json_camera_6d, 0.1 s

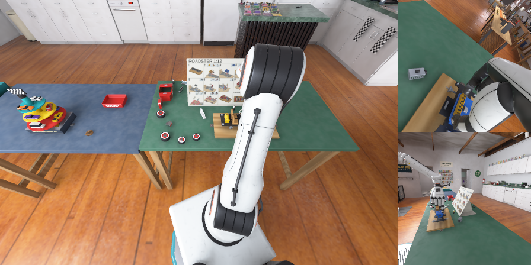R 350 -130 882, 0 62 79, 100 1 0, 33, tips 21 30 177, 21 103 178, 9 64 89, -14 61 79, -31 60 72. Base. Camera 733, 0 -61 -79
{"arm": {"position": [0.350, -0.130, 0.882], "rotation": [0.006, -0.788, 0.616, 1.000, 0.005, -0.003], "gripper": 0.033, "thumb": [0.021, 0.030, 0.177], "index": [0.021, 0.103, 0.178], "middle": [0.009, 0.064, 0.089], "ring": [-0.014, 0.061, 0.079], "little": [-0.031, 0.060, 0.072]}, "base": [0.000, 0.000, 0.000]}

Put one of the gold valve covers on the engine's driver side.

{"arm": {"position": [0.350, -0.127, 0.886], "rotation": [0.006, -0.788, 0.616, 1.000, 0.006, -0.003], "gripper": 0.017, "thumb": [0.022, 0.047, 0.173], "index": [0.024, 0.087, 0.175], "middle": [0.009, 0.064, 0.089], "ring": [-0.014, 0.062, 0.079], "little": [-0.031, 0.060, 0.072]}, "base": [0.000, 0.000, 0.000]}
